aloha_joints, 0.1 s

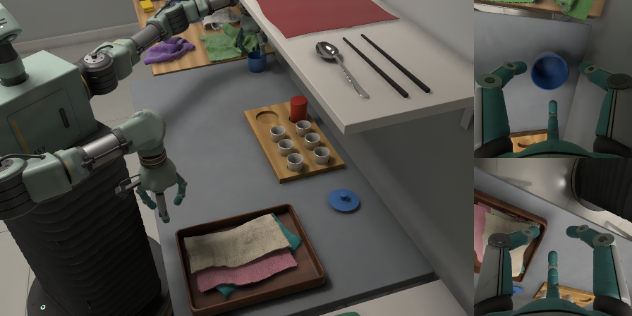R joints 104 5 -94 89 -109 105 90, 461 60 114, 0 0 -100, -76 64 0, 50, tips 0 -33 147, 29 16 146, -29 17 146. L joints 85 105 -72 49 -140 113 -3, 106 865 95, 0 17 -99, -1 99 17, 93, tips 0 54 147, 47 -27 147, -47 -27 146. Torso joints 245. Base. Camera 1114 -369 899, -52 55 -65, 76 64 -6
[1.481, 1.827, -1.258, 0.847, -2.436, 1.964, -0.059, 0.65, 0.000, 0.054, 0.147, 0.047, -0.027, 0.147, -0.047, -0.027, 0.146, 1.819, 0.080, -1.645, 1.547, -1.905, 1.841, 1.572, 0.35, 0.000, -0.033, 0.147, 0.029, 0.016, 0.146, -0.029, 0.017, 0.146, 0.245, 0.000, 0.000, 0.000]

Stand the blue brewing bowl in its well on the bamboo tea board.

[1.484, 1.831, -1.263, 0.851, -2.436, 1.959, -0.054, 0.66, 0.000, 0.055, 0.147, 0.047, -0.027, 0.147, -0.047, -0.027, 0.146, 1.819, 0.080, -1.645, 1.547, -1.905, 1.841, 1.571, 0.36, 0.000, -0.033, 0.146, 0.028, 0.016, 0.146, -0.029, 0.017, 0.146, 0.245, 0.000, 0.000, 0.000]
